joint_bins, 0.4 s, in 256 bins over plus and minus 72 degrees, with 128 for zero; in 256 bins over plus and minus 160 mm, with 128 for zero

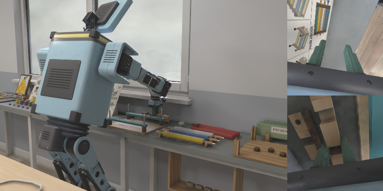R joints 83 14 -73 61 62 -85 -44, 584 -117 805, 1 -1 -100, -100 4 -1, 24. L joints 121 63 -113 122 -93 76 -33, 401 299 933, 0 0 -100, -100 3 0, 40. Torso joints 458. Base. Camera -1098 -1169 1274, 81 56 -16, 57 -82 1

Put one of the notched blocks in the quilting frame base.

135 130 129 153 134 112 116 0 128 128 128 128 128 128 128 93 128 128 128 128
